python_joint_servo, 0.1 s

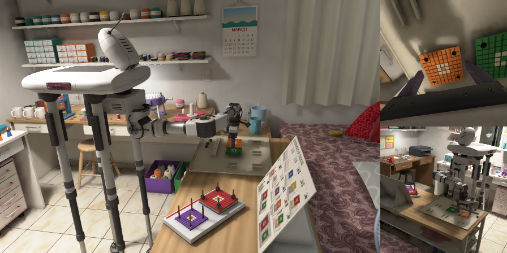R joints 10 94 -92 94 97 -77 80, 669 369 33, -2 19 -98, 5 -98 -19, 102. Torso joints 555. Base. Camera 923 -1232 723, -30 89 -34, 95 30 -5
arm.servo_j([0.175, 1.646, -1.598, 1.636, 1.691, -1.351, 1.399])
arm.gripper.move(0.102)
torso.move(0.555)
base.move(0.000, 0.000, 0.000)

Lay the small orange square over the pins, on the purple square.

arm.servo_j([0.173, 1.642, -1.604, 1.638, 1.682, -1.346, 1.407])
